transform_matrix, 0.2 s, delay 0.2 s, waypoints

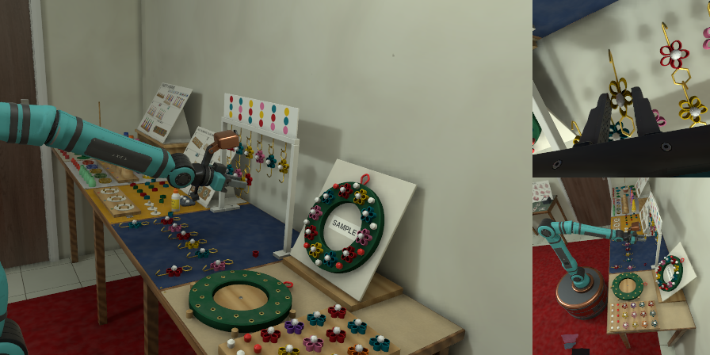R 785 38 204, 96 1 -27, 3 99 16, 26. Base. Camera 91 -1139 601, 54 80 -26, 84 -54 6
matrix: -0.269 0.033 0.963 0.785 0.163 0.987 0.012 0.038 -0.949 0.160 -0.271 0.204; gripper: 0.026
base: 0.000 0.000 0.000

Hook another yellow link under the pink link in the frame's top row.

matrix: -0.161 -0.001 0.987 0.836 -0.001 1.000 0.001 0.062 -0.987 -0.001 -0.161 0.204; gripper: 0.022
base: 0.001 0.000 0.000
